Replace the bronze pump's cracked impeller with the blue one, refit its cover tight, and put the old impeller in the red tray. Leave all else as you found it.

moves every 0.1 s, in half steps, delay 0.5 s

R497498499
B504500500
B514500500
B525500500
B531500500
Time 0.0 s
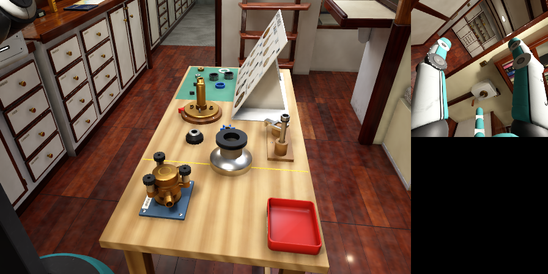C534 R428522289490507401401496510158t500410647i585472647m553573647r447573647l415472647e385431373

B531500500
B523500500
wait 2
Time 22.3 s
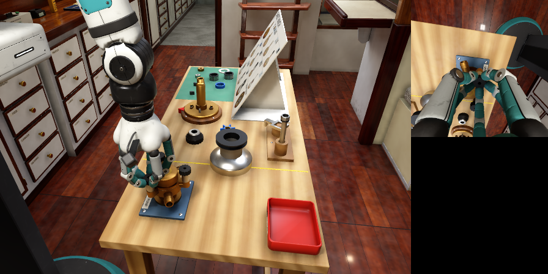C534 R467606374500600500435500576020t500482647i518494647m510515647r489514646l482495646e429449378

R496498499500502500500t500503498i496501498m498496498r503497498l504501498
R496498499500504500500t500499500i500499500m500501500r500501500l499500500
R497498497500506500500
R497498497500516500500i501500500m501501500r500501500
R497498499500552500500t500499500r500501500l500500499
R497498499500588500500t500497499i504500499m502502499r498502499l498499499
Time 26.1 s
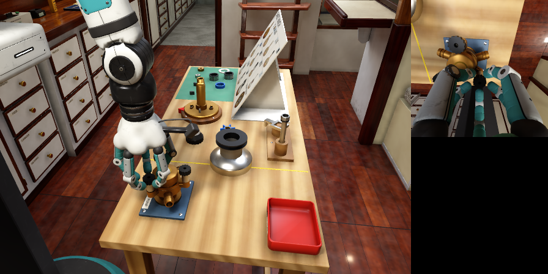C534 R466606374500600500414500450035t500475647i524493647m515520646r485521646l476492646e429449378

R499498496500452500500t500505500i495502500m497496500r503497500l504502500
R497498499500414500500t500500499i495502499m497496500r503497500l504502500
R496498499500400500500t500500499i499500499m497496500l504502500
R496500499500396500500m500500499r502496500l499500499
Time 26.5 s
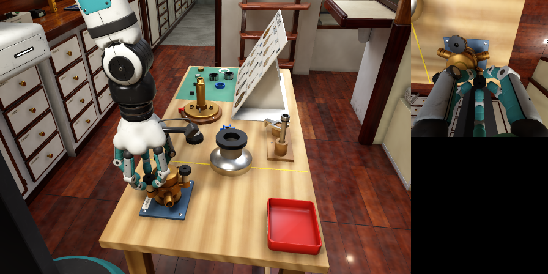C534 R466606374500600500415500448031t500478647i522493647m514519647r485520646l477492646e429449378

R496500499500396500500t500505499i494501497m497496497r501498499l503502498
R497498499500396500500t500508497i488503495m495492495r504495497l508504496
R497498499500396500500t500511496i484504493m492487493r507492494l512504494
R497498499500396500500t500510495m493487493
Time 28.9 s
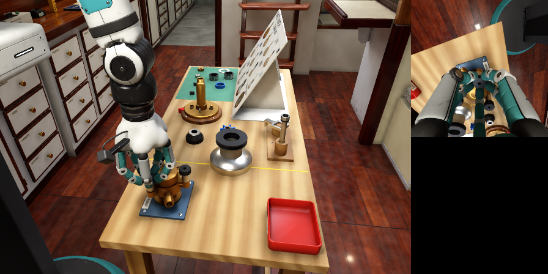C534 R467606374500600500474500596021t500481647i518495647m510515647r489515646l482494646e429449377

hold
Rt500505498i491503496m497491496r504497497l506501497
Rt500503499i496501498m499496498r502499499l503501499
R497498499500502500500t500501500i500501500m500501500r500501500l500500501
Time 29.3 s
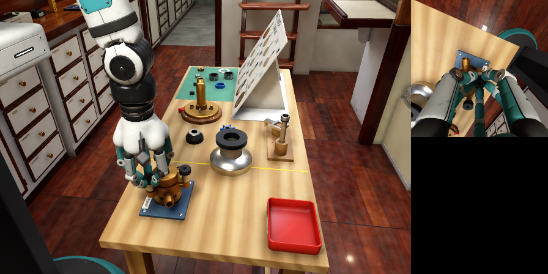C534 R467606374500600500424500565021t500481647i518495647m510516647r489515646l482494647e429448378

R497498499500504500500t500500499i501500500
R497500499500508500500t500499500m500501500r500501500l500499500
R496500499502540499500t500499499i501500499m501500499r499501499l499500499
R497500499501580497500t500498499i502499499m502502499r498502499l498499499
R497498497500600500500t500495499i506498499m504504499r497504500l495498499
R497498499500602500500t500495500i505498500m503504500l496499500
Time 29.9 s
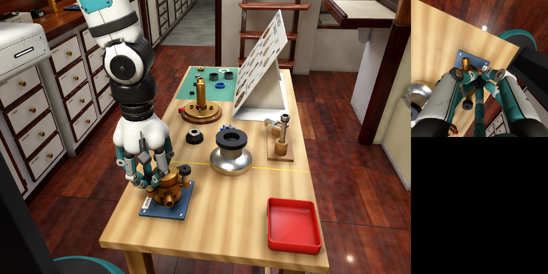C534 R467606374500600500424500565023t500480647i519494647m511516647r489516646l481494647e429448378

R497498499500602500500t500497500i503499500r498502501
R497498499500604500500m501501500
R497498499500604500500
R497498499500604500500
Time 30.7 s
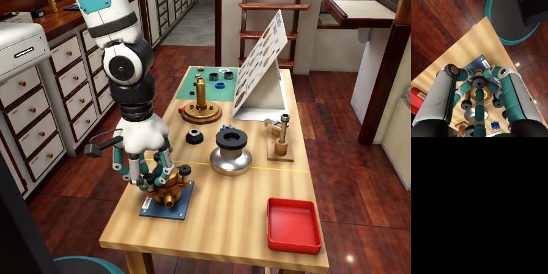C534 R466606374500600500534500594035t500474646i525493647m514521646r485520646l476492646e429448378

R497498499500602500500
R497498499500602500500
R497498499500604500500
R497498499500604500500
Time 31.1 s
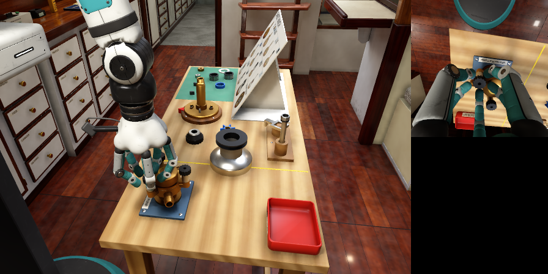C534 R467606374500600500587500550035t500475646i525493647m515521646r485520646l476492646e429448378

R497498499499604498500
R497498499499604498500
R497498499500604500500
R497500499502604499500
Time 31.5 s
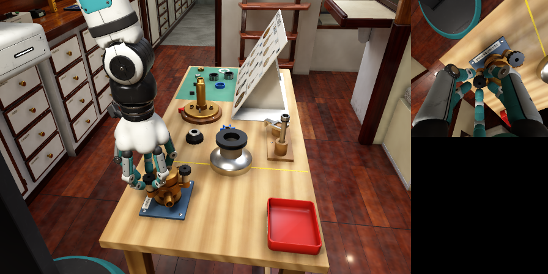C534 R467606374500600500596500473035t500475646i525493647m515521646r485520646l476492646e429448378

R497500499502602499500
R497498497500602500500
R497498499500604500500
R497498499500604500500
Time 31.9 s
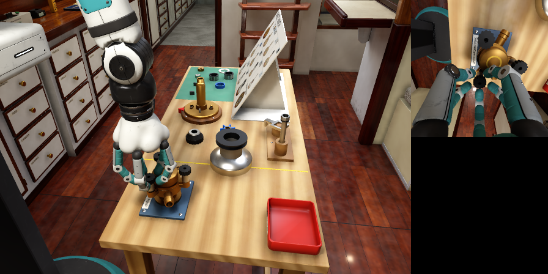C534 R466606374500600500548499412035t500475646i525493647m515521646r485520646l476492646e429448378

R497498499500604500500
R497498499500576500500
R497498499500532500500
hold
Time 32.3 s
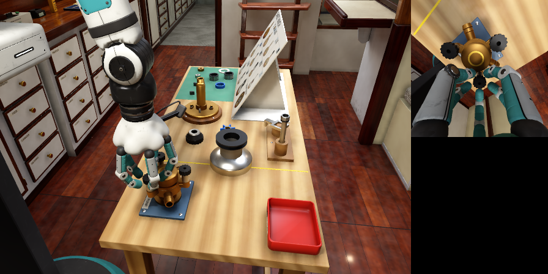C534 R467606374500600500462500407035t500475646i525493647m515521646r485520646l476492646e429449377

R497498499499500498500
hold
R497498499500500500500i499500500
Rt500503500i496501500m499497500r502497500l503501500
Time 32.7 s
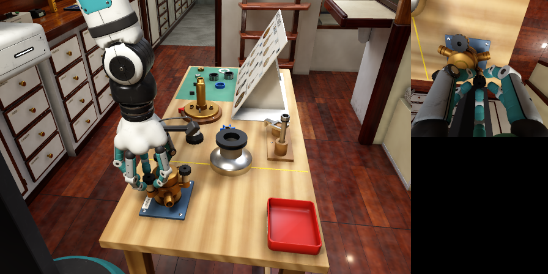C534 R466606374500600500414500448035t500475646i525493647m515521646r485520646l476492646e429449377

R497500499500498500500t500504500i495501500m498496500r503496500l504501500
R497500499500496500500i495501500l505501500
R497498499500494500500t500504500i495501500m497497500r503496500l505501500
R497498499500468500500t500504500i495502500m497497500r503496500l505502500
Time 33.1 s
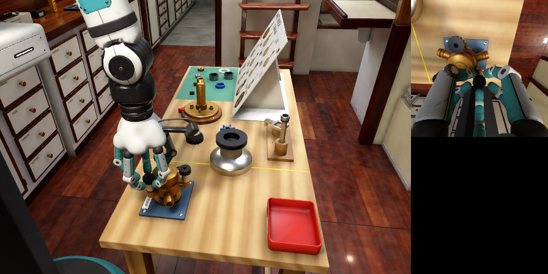C534 R466606374500600500414500449035t500475646i525493647m515521646r485520646l476492646e429448378

R497498499500428500500t500504500i497501500m497497500r503496500l505502500
R497498499500404500500t500499500i499500499m497496500r500500499l500501499
R497500499500396500500t500502499i494501497m498497498r503496497l505502497
R497500499500396500500t500506497i489502495m496493496r506492495l509504495
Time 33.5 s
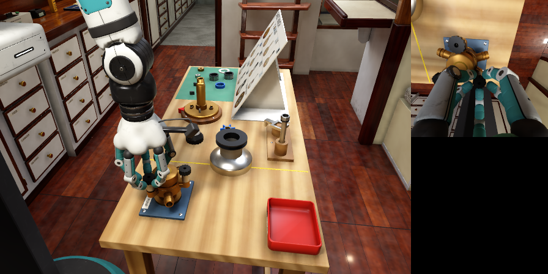C534 R466606374500600500415500448028t500478646i520493647m513518646r487517647l479493647e429449378

R497498499500396500500t500510495i485504492m494490493r509489493l513505493
R497498499500396500500
R497498499500396500500t500508496
R497498499500396500500i486502493
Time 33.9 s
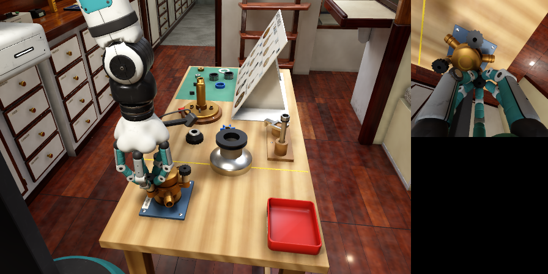C534 R467606374500600500447500415024t500480647i519495648m511516647r488516648l482493648e429448378

R497498499500396500500m494490494
R497498499501396502500
R496498499501396502500
R496498499500398500500
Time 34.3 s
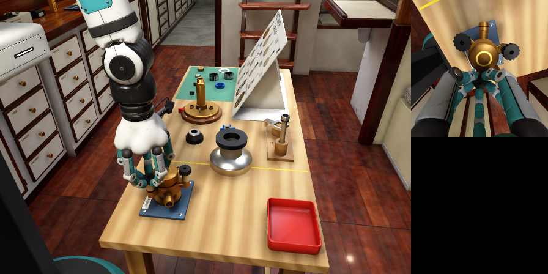C534 R467606374500600499524499403022t500481646i518496647m511515646r489515646l483493647e429449378

R496498499500398500500
R496498499500396500500
R496498499500396500500
R496498499500396500500
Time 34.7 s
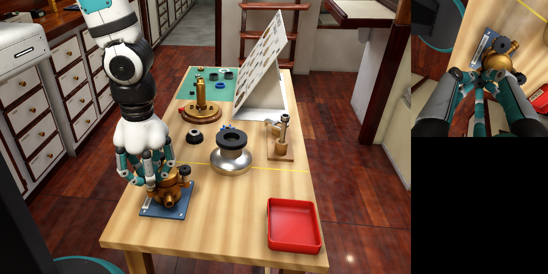C534 R467606374500600500591500458022t500481646i518495647m511515646r489515646l483493646e429449378

R497498499500396500500
R497498499500396500500
R496498499500396500500
R496498499500396500500i486501493l512506493
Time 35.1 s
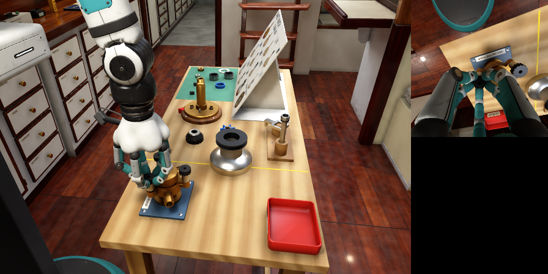C534 R467606374500600500597500526022t500481646i518495647m511515646r489515646l483493646e429448378

R497498499500396500500
R497498499500396500500
R497496499500396500500
R497498499500396500500
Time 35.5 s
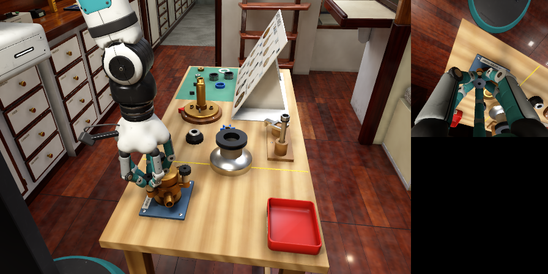C534 R467606374500600500549500587021t500481646i518495647m510515646r489515646l483493647e429448378

R497498499499416498500
R497498499499458498500
hold
hold
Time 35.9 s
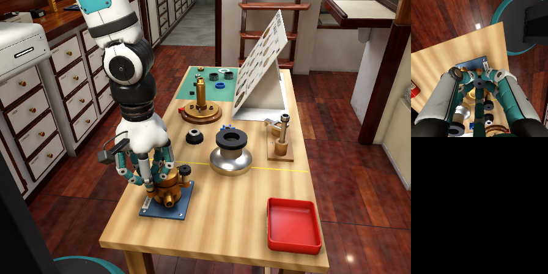C534 R467606374500600500472500596021t500481646i518494647m511515646r489515646l482494646e429448377

Rt500506497i489502495m494493495r506492495l510504495
R497498499500502500500t500502499i496501498m498497498r502497498l504501498
R497498499500506500500t500499500i501500500m501500500r500501500l499500500
R497498499500514500500
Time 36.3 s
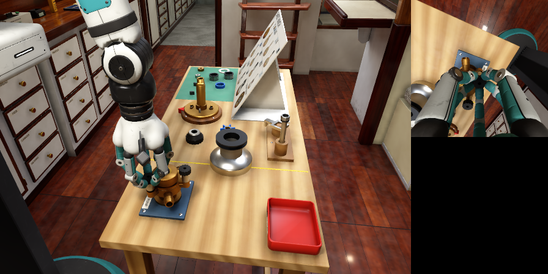C534 R466606374500600500424500565021t500481646i518494647m511515646r489515646l482494646e429448378

R497498499500548500500t500499500m500501500r499501500l499500500
R497498499500584500500i500500499m500501500l499500500
R497500499500600500500t500497500i502499500m501502500r498502500l497499500
R497500499502604499500t500496500i504498500m502503500r498503500l496499500
R497498499502604499500
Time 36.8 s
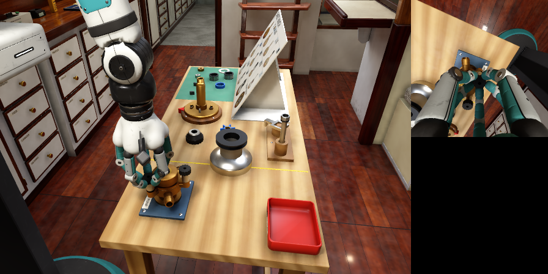C534 R466606374500600500425500566023t500480646i519494647m512516646r489516646l482494647e429448378

R497498497500604500500t500499500
R497498497500602500500r499501500
R497498499500602500500m501501500r499501500l499500500
R499498498500604500500t500499500i500500499
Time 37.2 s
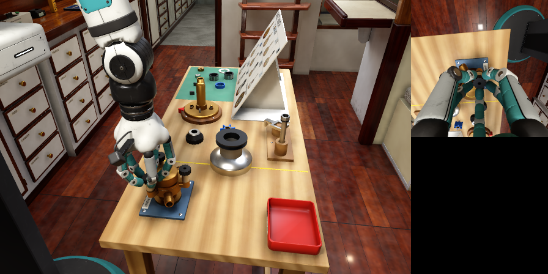C534 R466606374500600500470500595026t500478646i520494647m512517646r488517647l480493647e429448378

R499498498500604500500
R497498499500604500500
R497498499500604500500
R497498499502604499500
